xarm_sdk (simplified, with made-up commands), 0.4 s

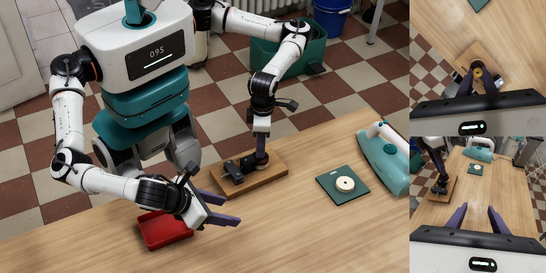R 626 -130 1060, 13 69 -71, 98 -18 0, 62. L 455 141 958, 0 0 -100, 72 -70 0, 27. Base. Camera 1206 -596 2078, -57 41 -71, 61 79 -4
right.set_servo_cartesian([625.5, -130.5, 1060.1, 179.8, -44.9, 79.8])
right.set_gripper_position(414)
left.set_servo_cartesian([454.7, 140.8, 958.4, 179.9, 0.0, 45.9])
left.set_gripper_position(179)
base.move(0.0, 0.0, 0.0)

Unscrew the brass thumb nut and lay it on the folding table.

right.set_servo_cartesian([625.5, -130.4, 1060.3, 179.8, -44.9, 79.8])
left.set_servo_cartesian([454.8, 141.0, 961.9, 179.9, 0.0, 95.4])
left.set_gripper_position(7)
